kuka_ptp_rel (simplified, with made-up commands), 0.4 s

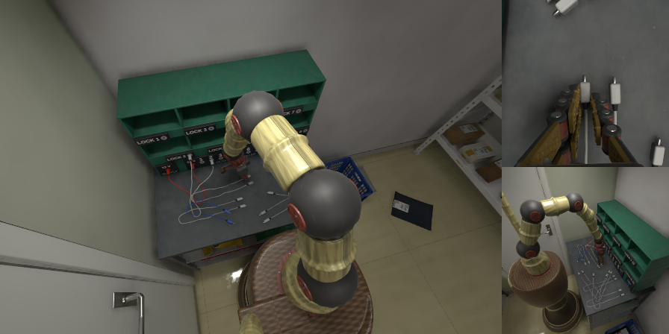R joints -13 28 55 76 -28 24 118, 552 66 823, 4 -18 -98, -98 -19 0, 12. Torso joints 350. Base. Camera 44 176 1825, 48 -13 -87, -26 -97 0

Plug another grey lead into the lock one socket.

PTP_REL {A1 -0.02, A2 -0.57, A3 -0.11, A4 0.46, A5 0.20, A6 0.17, A7 -0.21}
GRIP(0.1)
